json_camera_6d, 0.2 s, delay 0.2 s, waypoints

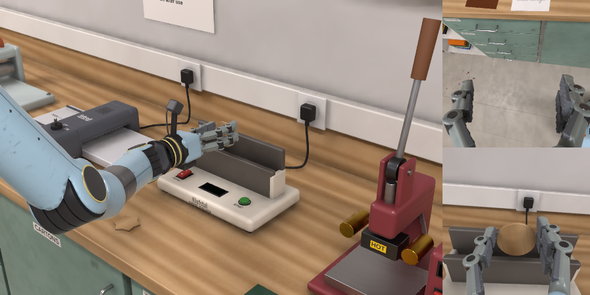R 3 -42 1320, 69 -33 64, 71 18 -68, 57. L -884 -59 1318, 24 46 85, 80 40 -44, 104. Camera 722, -2 -90 -44
{"right": {"position": [0.003, -0.042, 1.320], "rotation": [-0.107, -0.928, -0.356, 0.715, 0.177, -0.676], "gripper": 0.057}, "left": {"position": [-0.884, -0.059, 1.318], "rotation": [0.547, -0.790, 0.277, 0.803, 0.402, -0.440], "gripper": 0.104}}

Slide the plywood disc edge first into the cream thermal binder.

{"right": {"position": [0.010, -0.041, 1.332], "rotation": [-0.150, -0.931, -0.333, 0.737, 0.119, -0.665], "gripper": 0.053}, "left": {"position": [-0.884, -0.059, 1.318], "rotation": [0.546, -0.791, 0.276, 0.803, 0.401, -0.441], "gripper": 0.104}}
